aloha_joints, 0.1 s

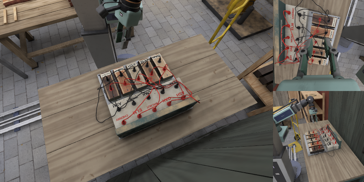R joints 87 115 29 29 -19 -105 -122, 3 -507 1192, -31 -17 -94, -47 88 0, 30. Torso joints 696. Base. Camera 14 -905 1606, 5 41 -91, 99 -13 -1
[1.523, 2.006, 0.029, 0.029, -0.330, -1.832, -2.122, 0.31, 0.696, 0.000, 0.000, 0.000]

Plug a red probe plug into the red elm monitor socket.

[1.514, 2.013, 0.027, 0.027, -0.350, -1.820, -2.152, 0.31, 0.696, 0.000, 0.000, 0.000]
